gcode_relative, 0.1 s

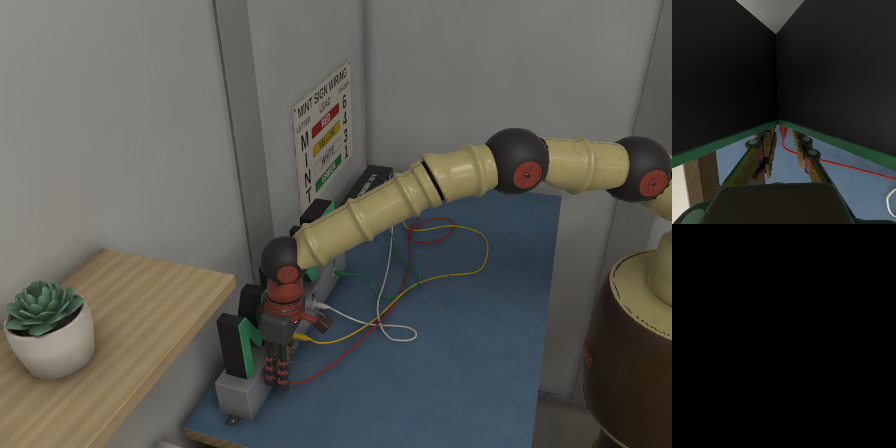R 838 243 54, 12 -3 -99, -21 -98 0, 26. Base. Camera 571 1056 909, 15 -84 -52, -99 -15 -4

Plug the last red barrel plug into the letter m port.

G91 G1 X-2.4 Y1.1 Z6.7
